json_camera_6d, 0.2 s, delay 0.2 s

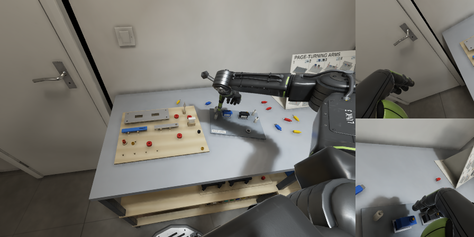R 235 -66 725, 0 67 74, 75 -49 45, 70, tips 15 11 127, 21 92 128, 4 99 126, -12 101 122, -28 100 104. L -390 39 243, 0 70 72, 39 66 -64, 96, tips 15 12 123, 21 -106 124, 4 -106 125, -13 -107 122, -28 -104 102. Base. Head -23 46. Camera 577, 0 -70 -72
{"right": {"position": [0.235, -0.066, 0.725], "rotation": [-0.663, -0.556, 0.501, 0.749, -0.490, 0.446], "gripper": 0.070, "thumb": [0.015, 0.011, 0.127], "index": [0.021, 0.092, 0.128], "middle": [0.004, 0.099, 0.126], "ring": [-0.012, 0.101, 0.122], "little": [-0.028, 0.100, 0.104]}, "left": {"position": [-0.390, 0.039, 0.243], "rotation": [0.920, -0.281, 0.273, 0.392, 0.658, -0.643], "gripper": 0.096, "thumb": [0.015, 0.012, 0.123], "index": [0.021, -0.106, 0.124], "middle": [0.004, -0.106, 0.125], "ring": [-0.013, -0.107, 0.122], "little": [-0.028, -0.104, 0.102]}, "base": [0.000, 0.000, 0.000], "head": [-0.400, 0.798]}

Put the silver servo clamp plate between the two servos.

{"right": {"position": [0.214, -0.070, 0.724], "rotation": [-0.719, -0.521, 0.460, 0.695, -0.526, 0.491], "gripper": 0.092, "thumb": [0.015, -0.006, 0.124], "index": [0.021, 0.100, 0.125], "middle": [0.004, 0.101, 0.125], "ring": [-0.012, 0.102, 0.122], "little": [-0.028, 0.101, 0.104]}, "left": {"position": [-0.391, 0.040, 0.243], "rotation": [0.920, -0.281, 0.273, 0.392, 0.659, -0.642], "gripper": 0.096, "thumb": [0.015, 0.012, 0.123], "index": [0.021, -0.106, 0.124], "middle": [0.004, -0.106, 0.125], "ring": [-0.013, -0.107, 0.122], "little": [-0.028, -0.104, 0.102]}, "base": [0.000, 0.000, 0.000], "head": [-0.400, 0.798]}
